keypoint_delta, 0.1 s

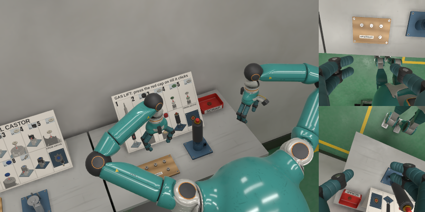R 293 1144 1135, 0 100 0, -68 0 -73, 64, tips 0 -41 141, 12 40 141, -12 40 142. L -98 1154 1006, 0 100 0, 93 0 36, 64, tips 0 41 141, 12 -40 142, -12 -40 142. Base. Camera 1404, -6 68 73, 100 8 0

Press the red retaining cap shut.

done
